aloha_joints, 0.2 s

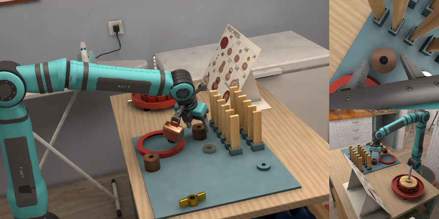R joints -7 -2 108 20 57 128, 681 138 58, 26 32 -91, 77 -63 0, 67. Base. Camera 486 -1265 820, 5 90 -43, 99 -11 -11
[-0.120, -0.033, 1.890, 0.342, 1.001, 2.234, 0.61, 0.000, 0.000, 0.000]

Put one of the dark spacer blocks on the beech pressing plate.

[-0.120, -0.029, 1.905, 0.346, 0.984, 2.227, 0.25, 0.000, 0.000, 0.000]
